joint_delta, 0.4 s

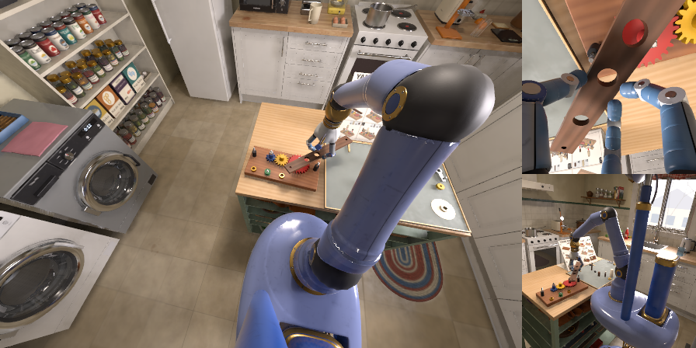R joints 6 21 8 109 -4 49 -34, 487 4 133, 1 0 -100, 79 61 0, 35, tips 0 -36 146, 14 15 143, -13 16 143. Torso joints 585. Base. Camera 5 163 712, 49 9 -87, 18 -98 0

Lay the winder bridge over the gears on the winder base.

R356500466478517522896485t500518495i495490496m505487495
